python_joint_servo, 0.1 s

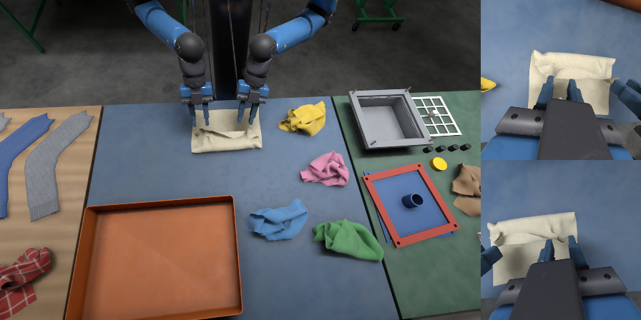R joints -37 -27 131 -14 -78 27, 340 -90 80, 50 7 -86, 17 -99 2, 31. L joints -42 -28 131 -13 -74 44, 324 61 79, 50 -16 -85, -3 -99 16, 29. Torso joints 706. Base. Camera 738 10 704, -39 5 -92, 0 100 6
right.servo_j([-0.640, -0.472, 2.294, -0.253, -1.356, 0.463])
right.gripper.move(0.031)
left.servo_j([-0.738, -0.494, 2.294, -0.232, -1.298, 0.759])
left.gripper.move(0.029)
torso.move(0.706)
base.move(0.000, 0.000, 0.000)

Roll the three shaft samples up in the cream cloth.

right.servo_j([-0.634, -0.471, 2.295, -0.246, -1.360, 0.458])
left.servo_j([-0.738, -0.495, 2.293, -0.234, -1.297, 0.760])
